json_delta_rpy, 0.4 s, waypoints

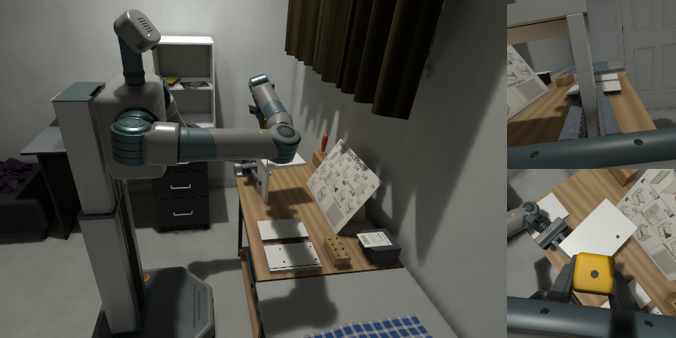R 552 200 355, 27 27 -92, 70 -71 0, 42. L 540 241 86, 15 -99 2, -99 -15 0, 16. Base. Camera 263 -1051 909, 15 86 -50, 99 -15 4

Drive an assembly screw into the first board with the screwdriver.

{"right": {"position": {"x": 1.1, "y": -0.2, "z": -10.1}, "rotation": {"roll": 0.0, "pitch": 0.1, "yaw": -2.2}, "grip": 0.25}, "left": {"position": {"x": 0.2, "y": -0.2, "z": -0.3}, "rotation": {"roll": 1.0, "pitch": 0.5, "yaw": 1.1}, "grip": 0.00}}
